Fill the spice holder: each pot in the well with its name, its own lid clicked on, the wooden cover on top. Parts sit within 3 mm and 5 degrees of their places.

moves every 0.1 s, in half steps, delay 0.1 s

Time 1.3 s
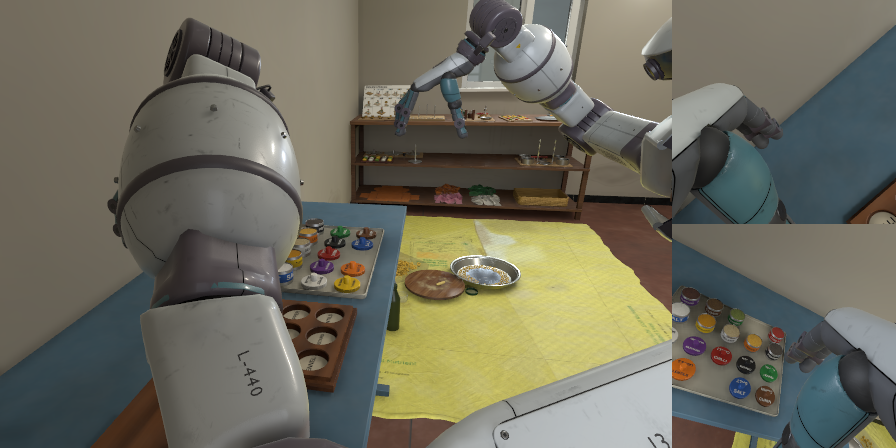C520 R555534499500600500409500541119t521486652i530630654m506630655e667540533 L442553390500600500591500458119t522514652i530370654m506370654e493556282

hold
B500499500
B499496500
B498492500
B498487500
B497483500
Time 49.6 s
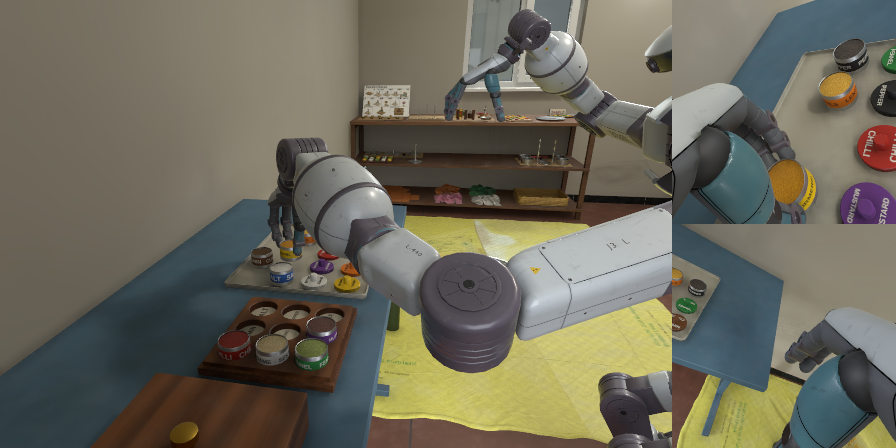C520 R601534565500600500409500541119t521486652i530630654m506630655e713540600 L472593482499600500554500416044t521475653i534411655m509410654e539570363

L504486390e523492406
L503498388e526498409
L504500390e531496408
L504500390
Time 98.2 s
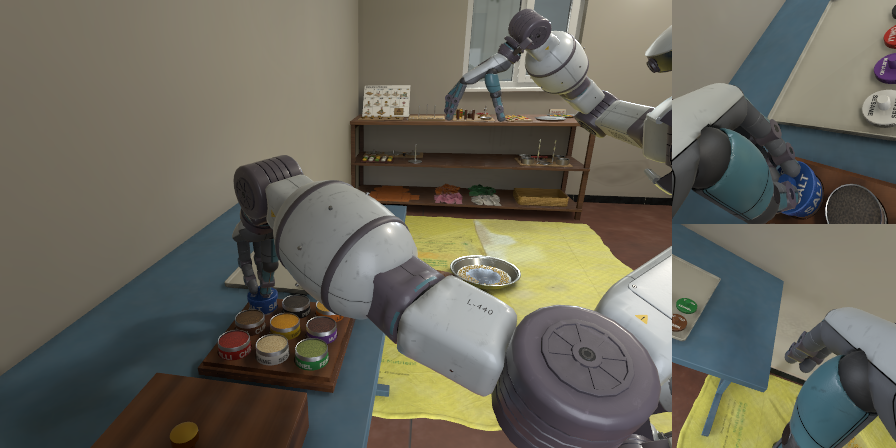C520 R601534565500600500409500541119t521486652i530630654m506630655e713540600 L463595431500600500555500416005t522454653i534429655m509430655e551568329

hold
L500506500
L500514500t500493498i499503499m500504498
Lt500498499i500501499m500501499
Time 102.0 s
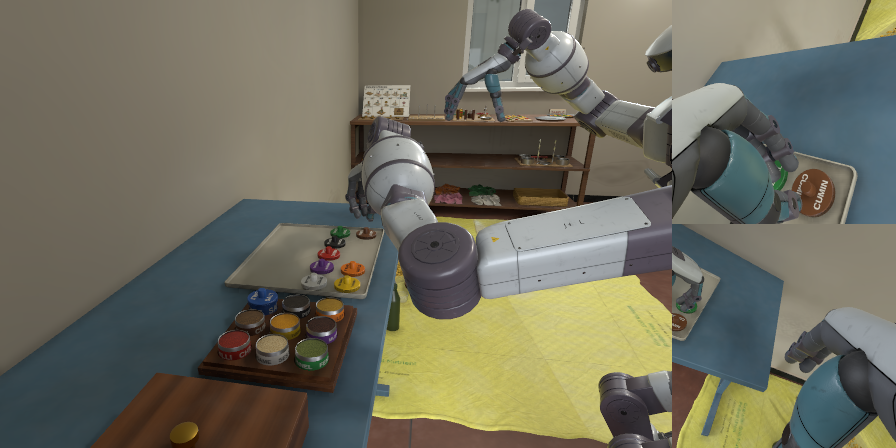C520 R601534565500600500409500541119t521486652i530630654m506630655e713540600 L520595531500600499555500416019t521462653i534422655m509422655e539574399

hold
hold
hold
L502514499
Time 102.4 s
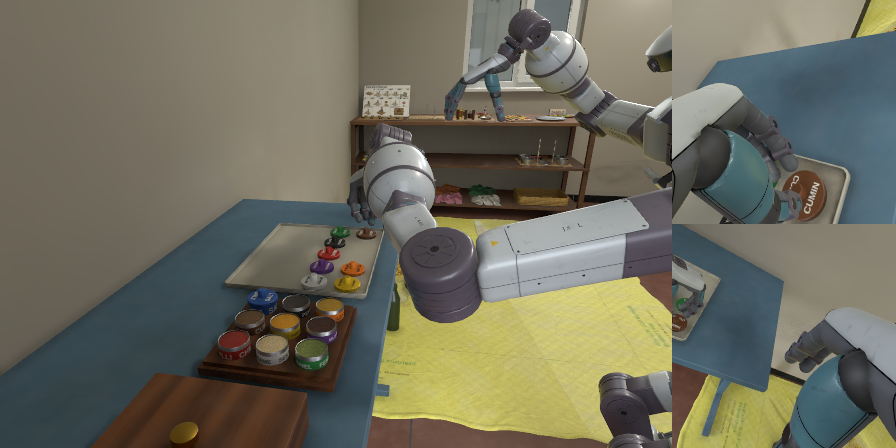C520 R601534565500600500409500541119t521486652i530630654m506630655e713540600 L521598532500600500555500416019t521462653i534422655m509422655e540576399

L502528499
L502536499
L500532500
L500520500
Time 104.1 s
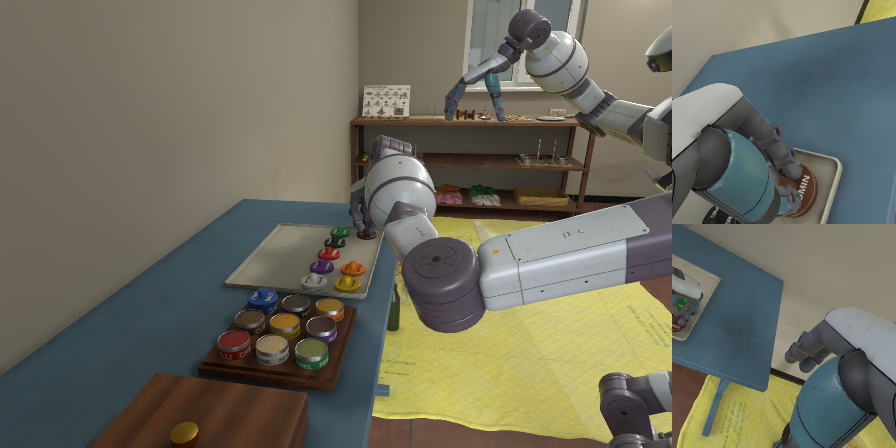C520 R601534565500600500409500541119t521486652i530630654m506630655e713540600 L521604532500600500555500416006t522458654i534431655m509430655e541579398

Lt501489497i499505498m499506498
Lt500490497
hold
hold
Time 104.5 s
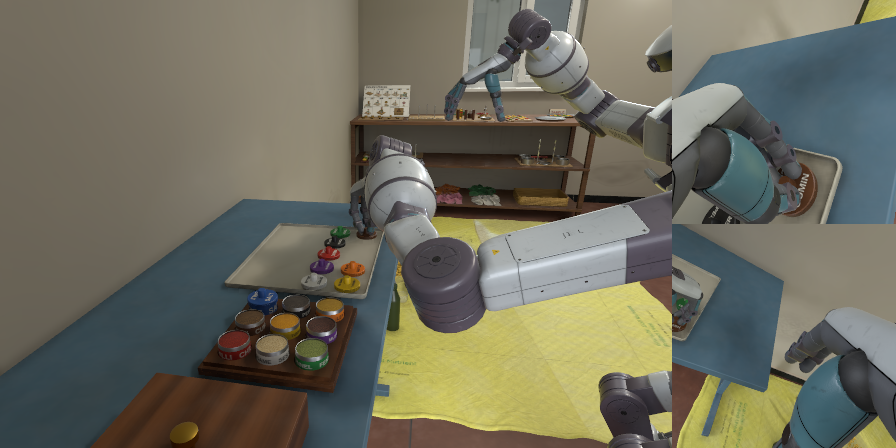C520 R601534565500600500409500541119t521486652i530630654m506630655e713540600 L521605532500600500555500416004t522456653i534432655m509431655e541580398

L499480498
L497456495e491472497
L487430477t501489497
L476422456t501490497
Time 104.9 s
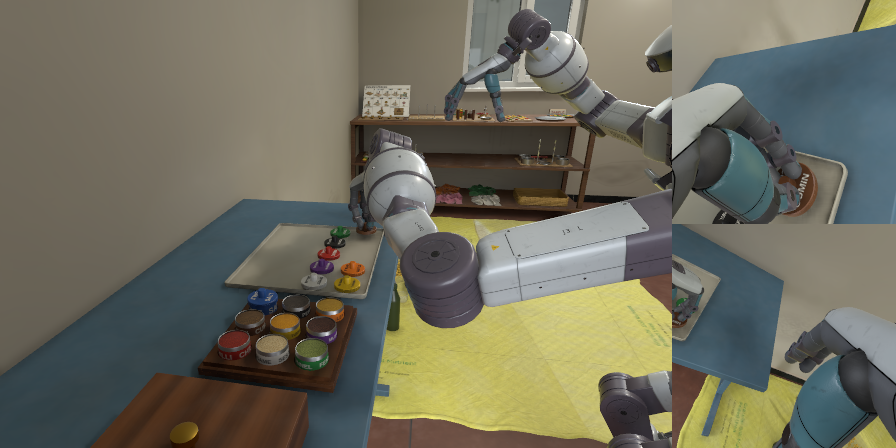C520 R601534565500600500409500541119t521486652i530630654m506630655e713540600 L520599532500600500555500416004t522456653i534432655m508431655e540577398

L460432428
L452454407
L443478394e494488406
L442490392t501488496i498506498m500506497e499492403
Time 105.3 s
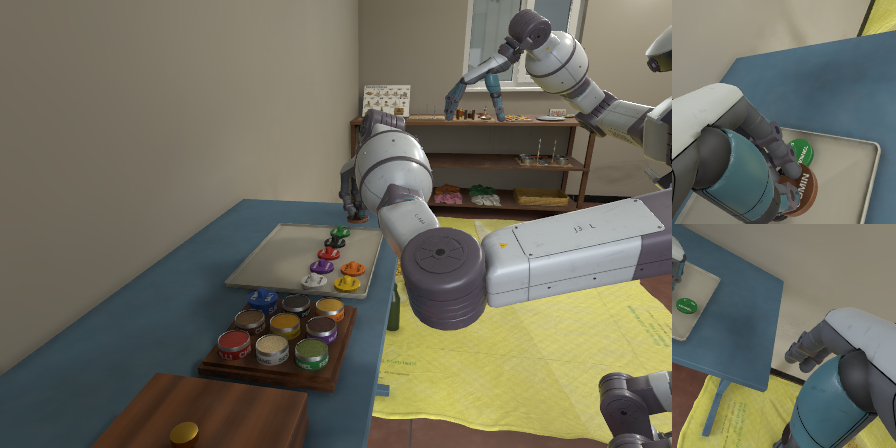C520 R601534565500600500409500541119t521486652i530630654m506630655e713540600 L513587516499600500555501416004t522456653i534432655m508431655e538571388

L442496392t501487496i498507498m500507497e503492402
L444500393t500490497i499505498m500505497
L443502394m500505498
L443502394
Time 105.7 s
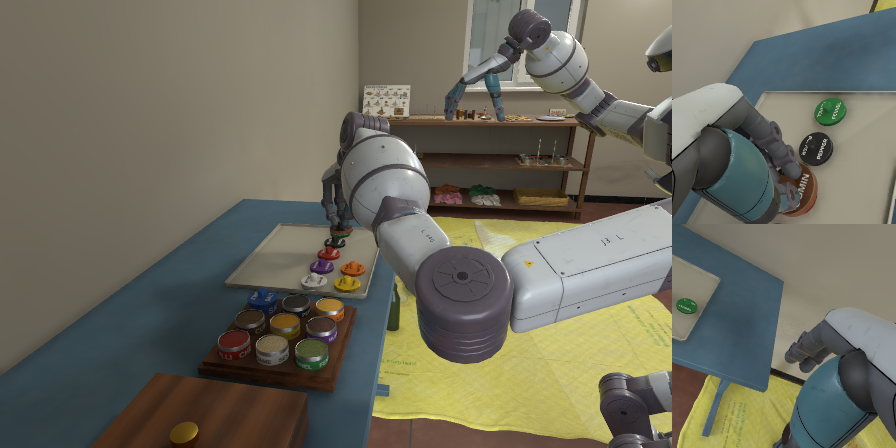C520 R601534565500600500409500541119t521486652i530630654m506630655e713540600 L501586494499600500555501416004t522456653i534432655m509431655e538570368

L442500392
L442500392e519490419
L442500392e520488420
L442500392m500506497e521488426
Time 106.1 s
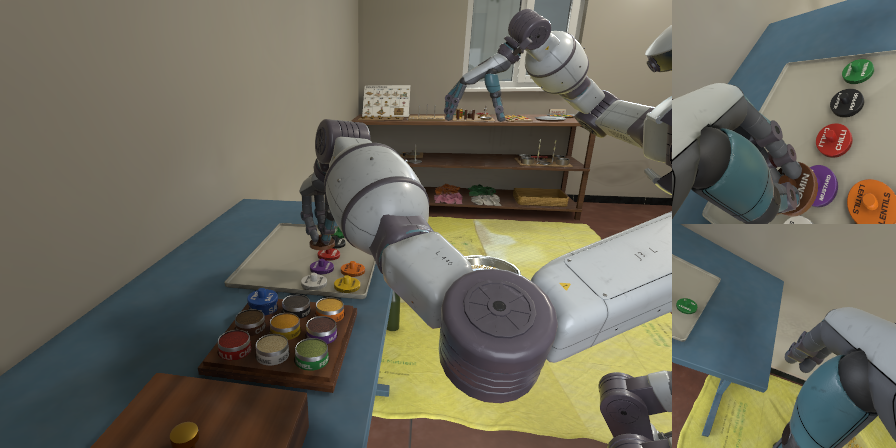C520 R601534565500600500409500541119t521486652i530630654m506630655e713540600 L490587472500600500555501416004t522455653i534432654m509430655e542570351

L443500394e523490433
L443500394e523490437
L442500392t501488496i498506498m499507497e524490439
L443502391t501487496i498507498e523490444
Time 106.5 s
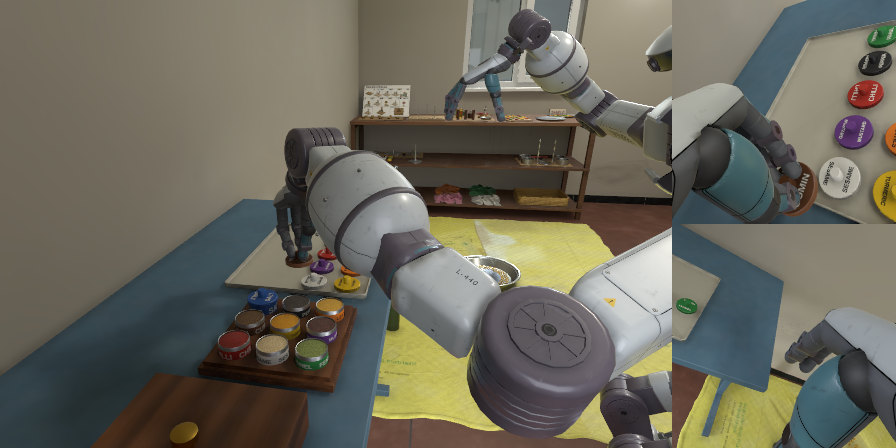C520 R601534565500600500409500541119t521486652i530630654m506630655e713540600 L478586450500600500555501416004t522456653i534432654m509430655e547568337

L444500393t501486496m499508497e522488450
L444500396e521488455
L447502401
L450506409
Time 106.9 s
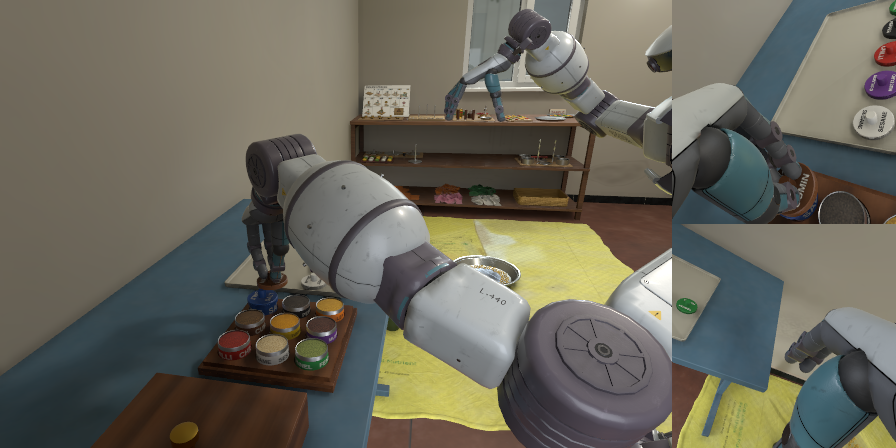C520 R601534565500600500409500541119t521486652i530630654m506630655e713540600 L467586428500600500555501416004t522455653i534432655m509431655e552565326

L461510430
L475510454
L489508479
Lt500491497i499505498m500505497
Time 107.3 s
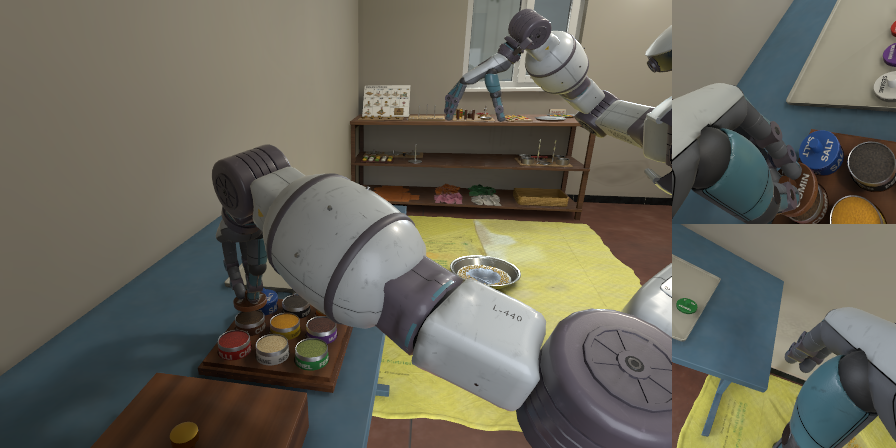C520 R601534565500600500409500541119t521486652i530630654m506630655e713540600 L460588416500600501555500416004t522455653i534432655m509431655e554565322

hold
hold
L500500500
hold
L500508500
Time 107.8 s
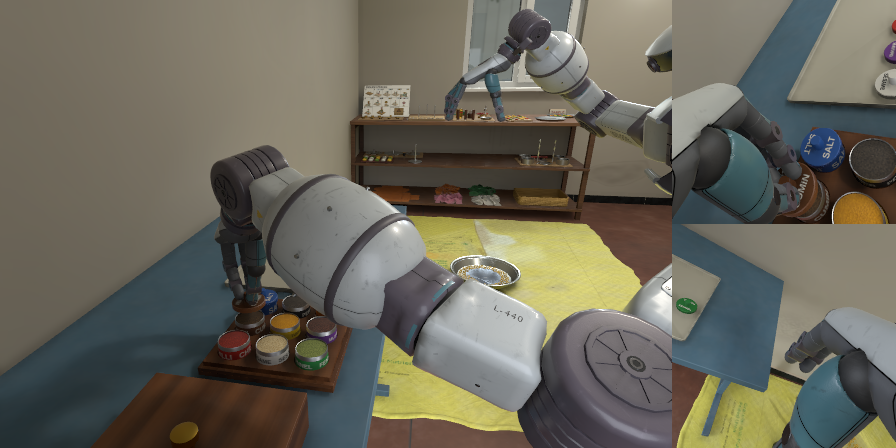C520 R601534565500600500409500541119t521486652i530630654m506630655e713540600 L460588415500600500555500416004t522456653i534432655m509431654e554565321

L500520500
L497530499500502500500
L497532499
L500530500
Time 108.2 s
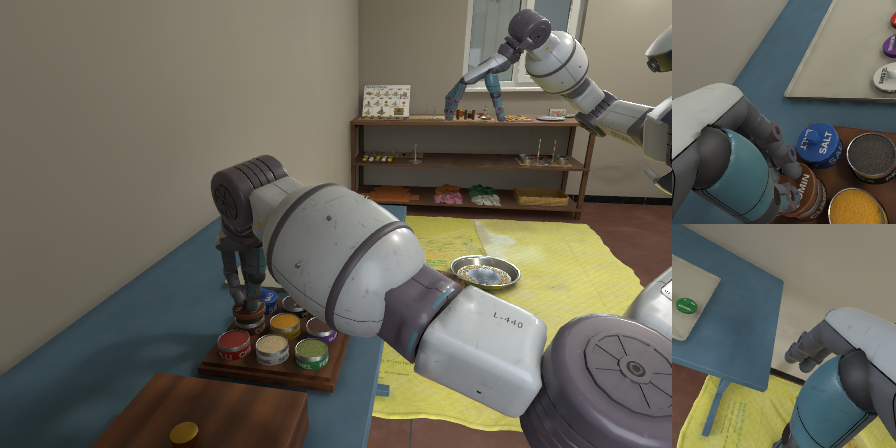C520 R601534565500600500409500541119t521486652i530630654m506630655e713540600 L460593415500600500554500416004t522456653i534432655m509431654e555566321

L501524502
L500522500
L500526500
L500536500t501488496
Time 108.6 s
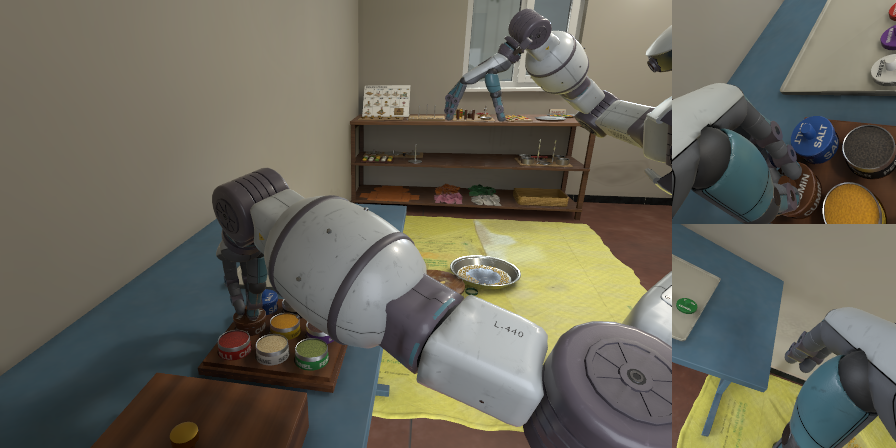C520 R601534565500600500409500541119t521486652i530630654m506630655e713540600 L460596415499600500554501416004t522456653i534432654m509431654e555568321

L500544500t501487496i498505498m499506498e506506494
L500548500t501486496i498507498m499508497
hold
L497536499
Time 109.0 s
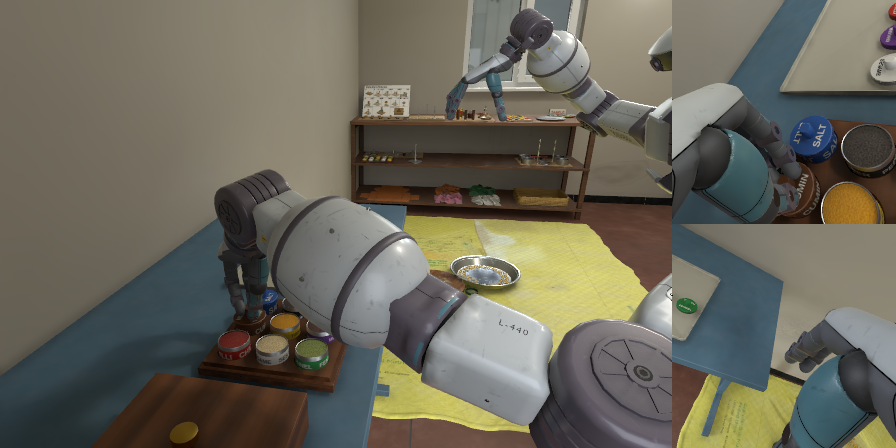C520 R602534565500600500409500541119t521486652i530630654m506630655e713540600 L460596415499600501554501416004t521456653i534432654m509431654e556568321

L497516499
L497500499
L499490498
L500486500
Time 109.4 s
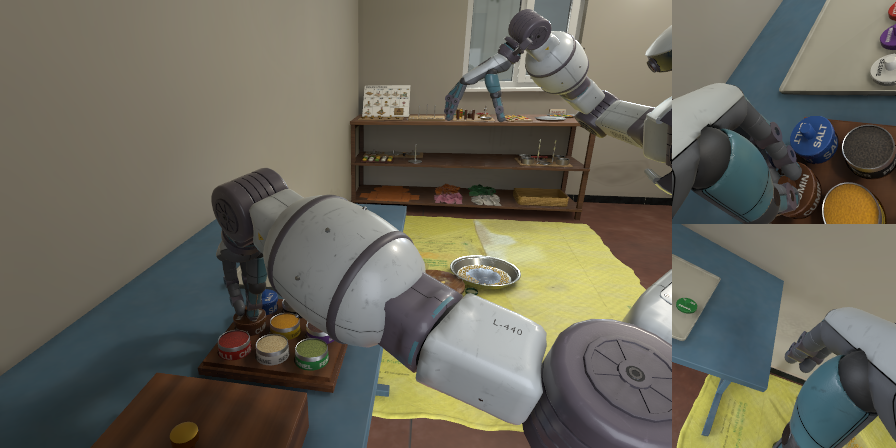C520 R601534565500600500409500541119t521486652i530630654m506630655e713540600 L460596415500600500554500416003t521456653i534432655m509431654e555567321

Lt501488497i499505498m500506498
Lt501490497m500505498
hold
Li499505498
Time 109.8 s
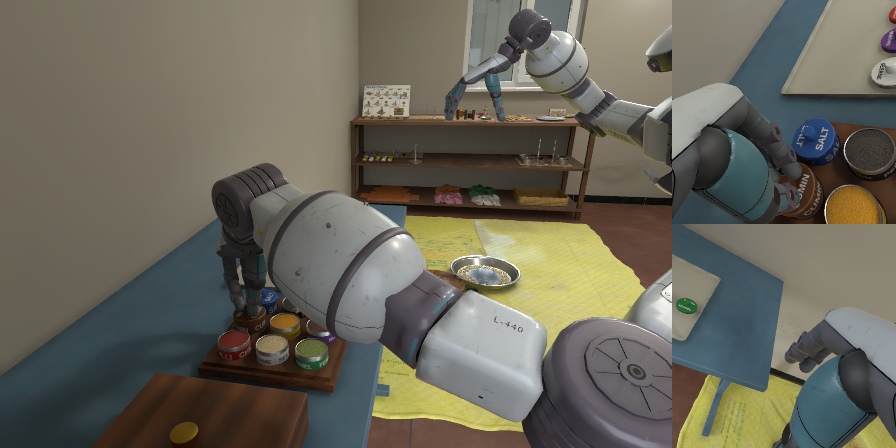C520 R601534565500600500409500541119t521486652i530630654m506630655e713540600 L460594415500600500554500416004t521456653i534432655m509431655e555567321

L500502500
L502508499
L502510499t500495499i499502499m500503499
Lt499500500i499500500m500501500
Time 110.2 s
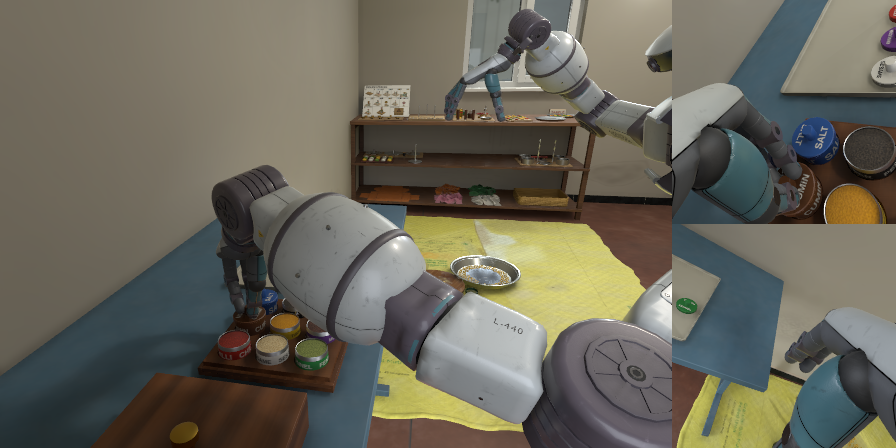C520 R601534565500600500409500541119t521486652i530630654m506630655e713540600 L460596415500600500554500416004t522456653i534432655m509431655e555567321

L500502500t500501500i500499500m500499500
hold
Lt500501500i500499500m500499500
Li500499500m500498500
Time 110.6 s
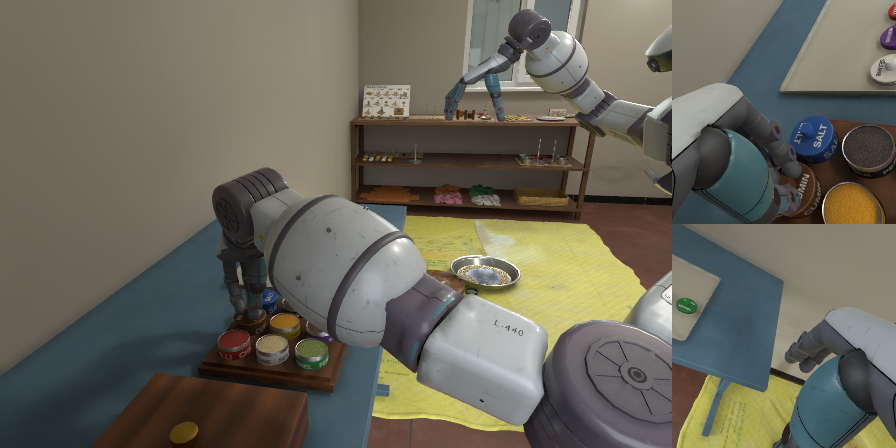C520 R601534565500600500409500541119t521486652i530630654m506630655e713540600 L460596415500600500554500416007t521457653i534430655m509429655e555567321

Lt500505500i500495500m500495500
Lt500504500m500494500
Lt500502500i500495500
Lt500499500
L498490501t500501500i500497500m500498500
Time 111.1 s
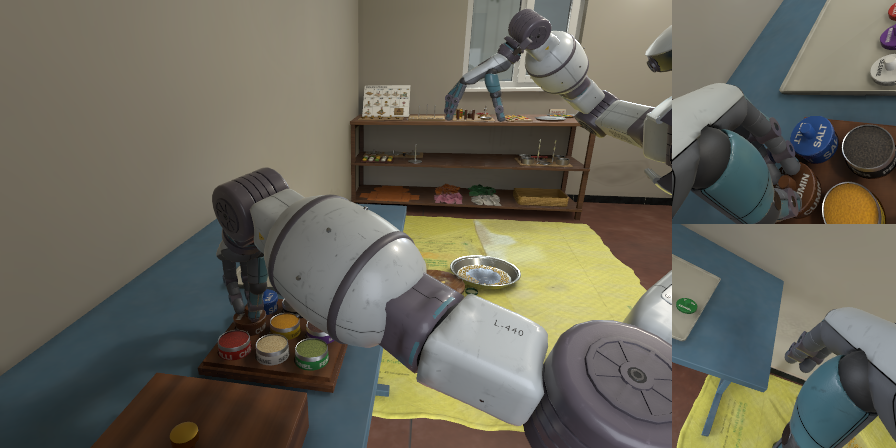C520 R601534565500600500409500541119t521486652i530630654m506630655e713540600 L460596415500600500554500416016t521461653i534426655m509424655e555568321

L499474503t500501500
L508462519m500499499
L522464548i499499500
L534476578e481496529
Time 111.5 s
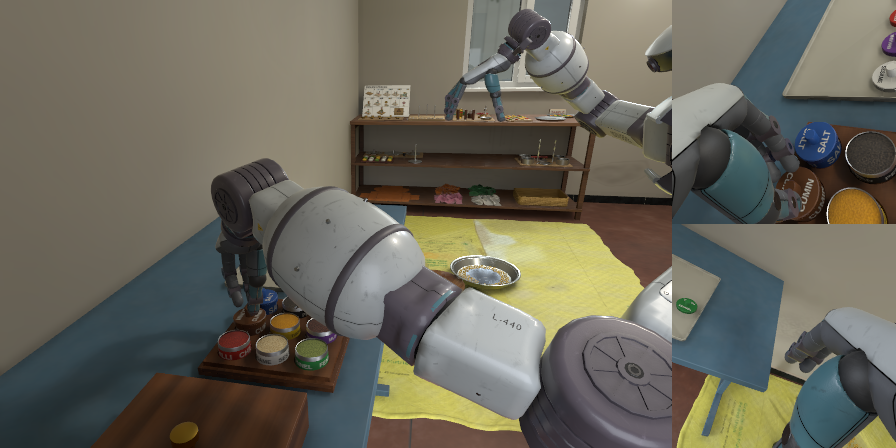C520 R601534565500600500409500541119t521486652i530630654m506630655e713540600 L460592416500600500554500416019t521462653i534423655m509422655e555566322

L540490598e477500539
L543496606e477506546
L545500609e476510551
L547500608e476510554
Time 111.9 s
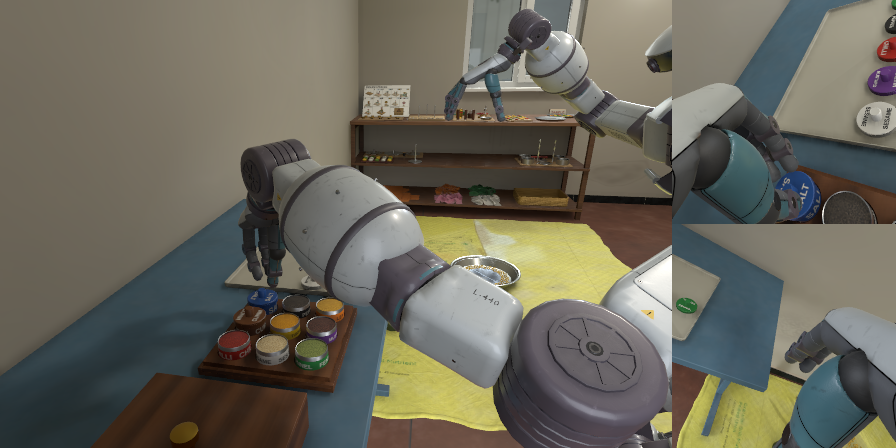C520 R601534565500600500409500541119t521486652i530630654m506630655e713540600 L466589432500600500554500416019t521462653i533422655m509422654e550567329

L547500608e476510559
L547500608e477510563
L547502608e477510567
L547502608e478508572
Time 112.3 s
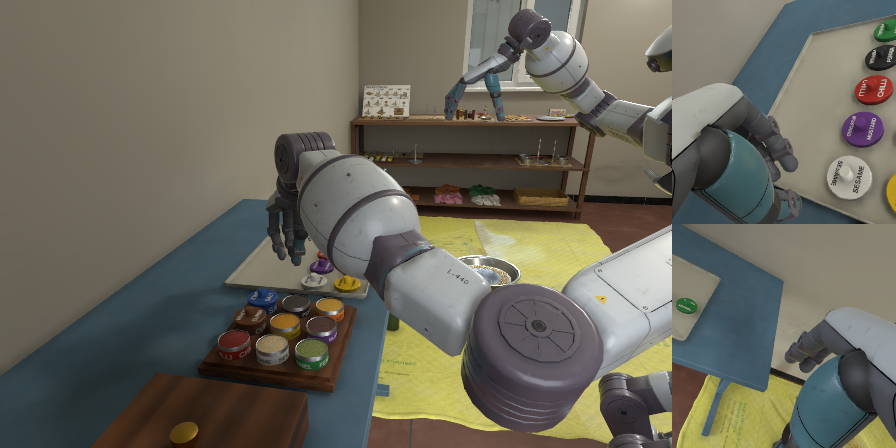C520 R601534565500600500409500541119t521486652i530630654m506630655e713540600 L477588457500600500554500416019t521462653i533422655m509422654e545568341

L545500609e478506576
L545500609e481506577
L547506608e483508580
L543514603e488510577
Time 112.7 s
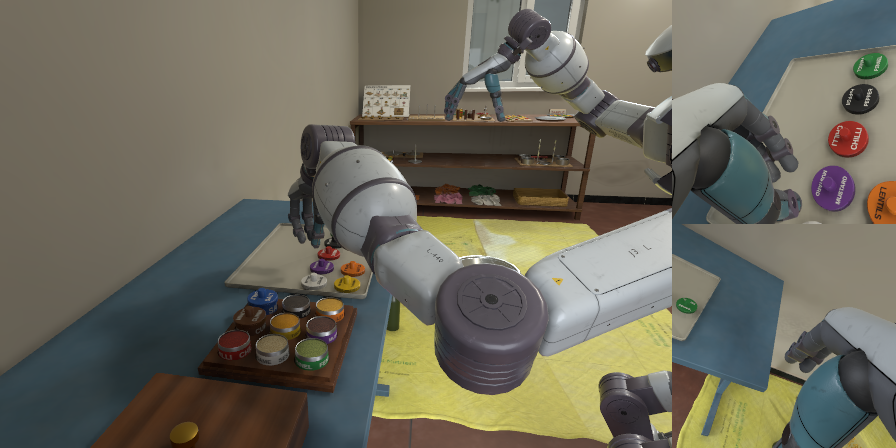C520 R601534565500600500409500541119t521486652i530630654m506630655e713540600 L486589479500600500554500416019t521462653i533422655m509422654e541570356

L539528592e493516569
L530536569
L518540538
L506530517
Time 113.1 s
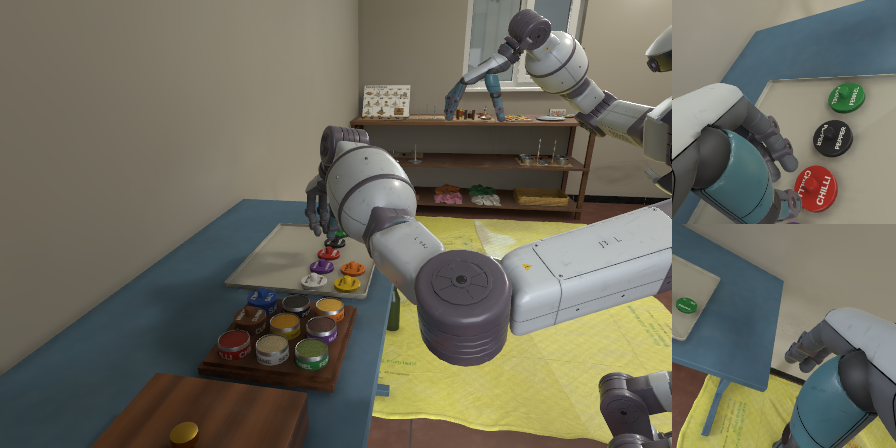C520 R601534565500600500409500541119t521486652i530630654m506630655e713540600 L494594497500600500554500416019t521462653i533422655m509422654e539573370

hold
hold
hold
hold
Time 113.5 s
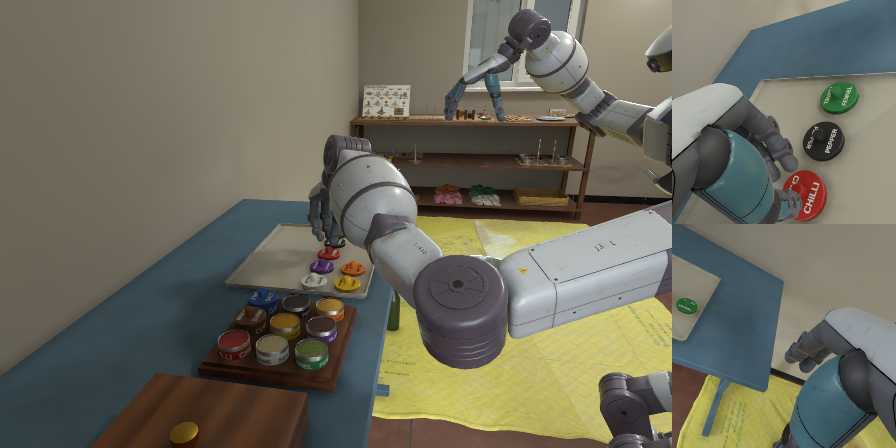C520 R601534565500600500409500541119t521486652i530630654m506630655e713540600 L494597500500600500554500416019t521462653i533422655m509422654e539575371

L500516500
L499530498
L501538497
L500530500
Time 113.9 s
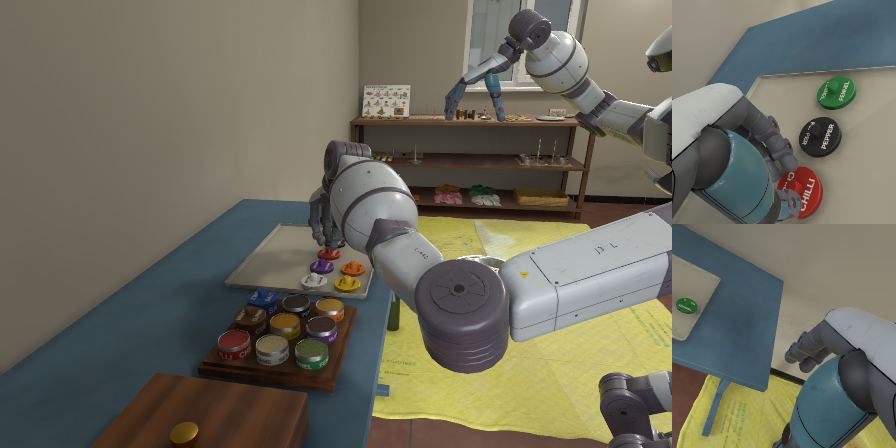C520 R601534565500600500409500541119t521486652i530630654m506630655e713540600 L494601499500600500554500416019t521462653i533422655m509422654e540576371

L501518502
hold
L500500500
Lt500496500i500504500m500503500
Lt500494500i500506500m500504500
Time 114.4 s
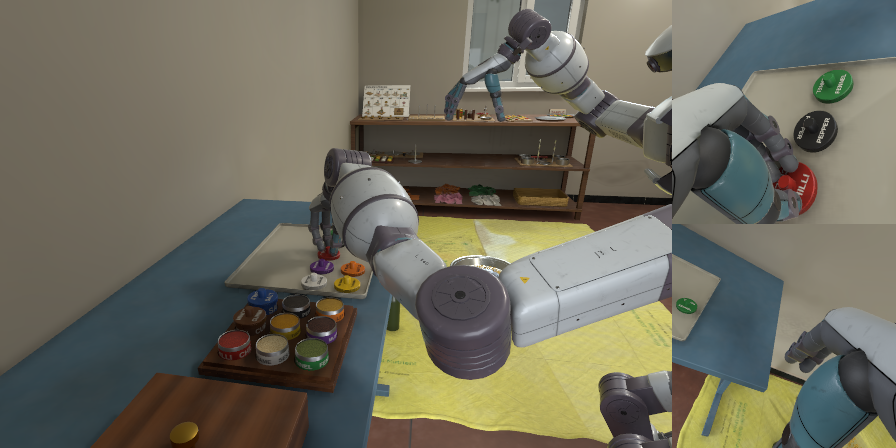C520 R601534565500600500409500541119t521486652i530630654m506630655e713540600 L494605500500600500554500416019t521462653i533422655m509422654e540578371

Lm500504500
Lt500495500i500506500m500505500
Lt500495500i500506500m500505500
Lt500499500i500504500m500501500
